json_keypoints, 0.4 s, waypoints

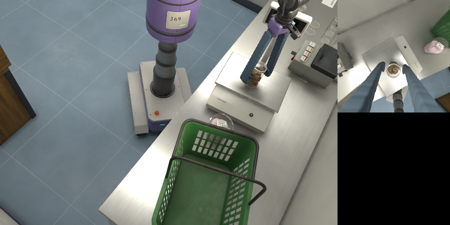R 561 279 1088, 4 1 -100, 24 -97 0, 92. Camera 1296 -353 2116, -49 16 -86, 17 98 9
{"arm": {"points": [556.1, 277.5, 1208.3, 547.7, 333.3, 1088.6, 574.0, 224.7, 1088.2]}}

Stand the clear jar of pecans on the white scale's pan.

{"arm": {"points": [555.5, 277.0, 1259.7, 545.5, 339.3, 1140.0, 574.9, 218.1, 1139.5]}}
